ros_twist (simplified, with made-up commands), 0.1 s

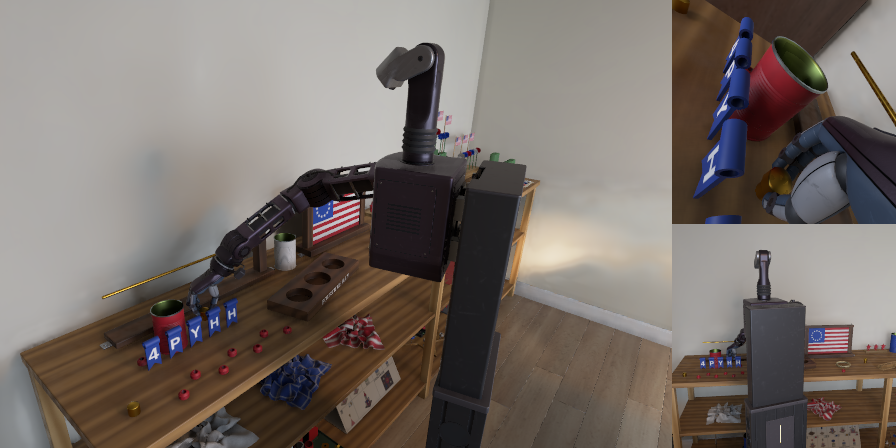R 570 68 52, 0 0 -100, 71 70 0, 19, tips 12 26 104, 18 57 105, 4 57 105, -11 52 102, -23 54 92. Base. Camera -141 823 701, 38 -85 -37, -91 -41 3

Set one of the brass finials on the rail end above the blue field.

twist: {linear: {x: -0.020, y: -0.109, z: 0.088}, angular: {x: 0.00, y: 0.00, z: 0.00}}
gripper: {position: 0.004}
thumb: {thumb_x: 0.000, thumb_y: 0.000, thumb_z: 0.000}
index: {index_x: 0.000, index_y: 0.000, index_z: 0.000}
middle: {middle_x: 0.000, middle_y: 0.000, middle_z: 0.000}
ring: {ring_x: 0.000, ring_y: 0.000, ring_z: 0.000}
little: {little_x: 0.000, little_y: 0.000, little_z: 0.000}
cmd_vel: {linear: {x: 0.000, y: 0.000}, angular: {z: 0.00}}
